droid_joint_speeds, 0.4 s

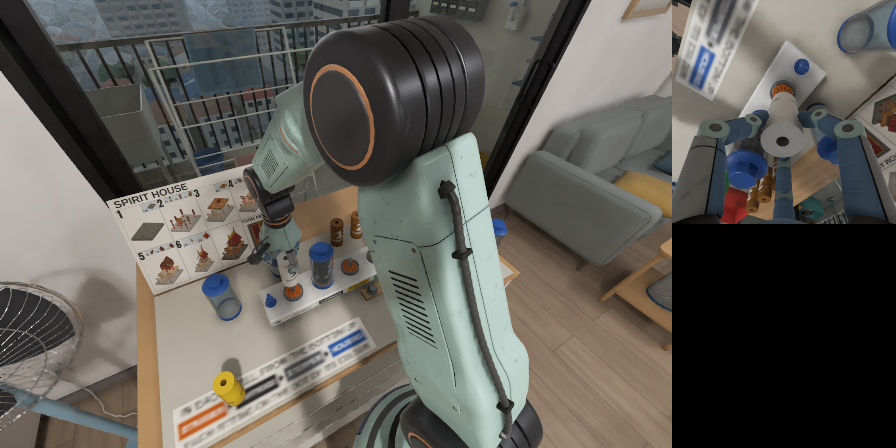R joints -1 19 111 0 44 5, 444 5 192, 0 0 -100, 100 -7 0, 36, tips 0 -27 146, 22 12 146, -22 12 146. Torso joints 305. Base. Camera 35 161 749, 56 -43 -71, -61 -79 0

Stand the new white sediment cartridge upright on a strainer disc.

[0.02, 0.12, 0.03, 0.05, -0.13, -0.06, 0.85, 0.000, 0.000, 0.000, 0.003, -0.003, 0.000, 0.000, 0.000, 0.000, 0.000, 0.000, 0.000, 0.000]
